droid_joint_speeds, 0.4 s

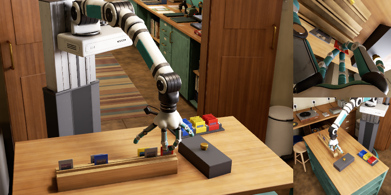R joints 14 76 47 0 57 -57, 752 -175 114, 0 0 -100, 74 67 0, 152, tips 0 -119 127, 13 -4 147, 69 95 129, -9 13 147, -15 -5 147. Torso joints 860. Base. Camera 1633 -1193 858, -65 66 -38, 72 70 0

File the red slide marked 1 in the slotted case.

[0.00, 0.00, 0.00, 0.00, 0.00, 0.00, 0.06, 0.000, 0.000, 0.000, -0.012, 0.005, -0.005, 0.000, 0.000, 0.000, 0.004, -0.007, 0.000, 0.006, 0.002, -0.002, 0.000, 0.000, 0.000, 0.000]
